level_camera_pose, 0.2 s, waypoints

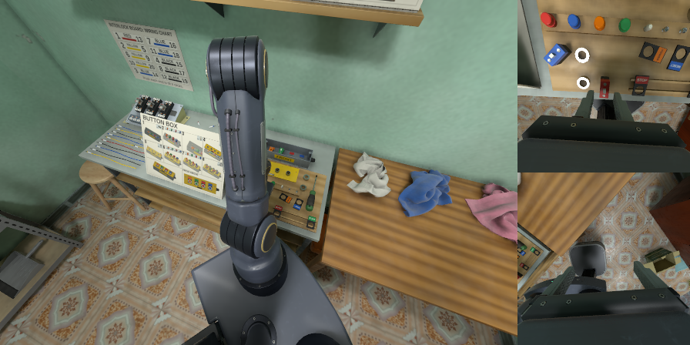R 470 382 -76, 0 100 0, 50 0 -86, 110. L -4 694 350, 0 100 -1, 93 0 -37, 36. Base. Head 60 55. Camera 1558, 0 82 57, 100 0 0
R618596231500600500550500414110 L499674338500600499593500463036 B500500500 E500500

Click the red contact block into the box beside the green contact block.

L499677337 E499500
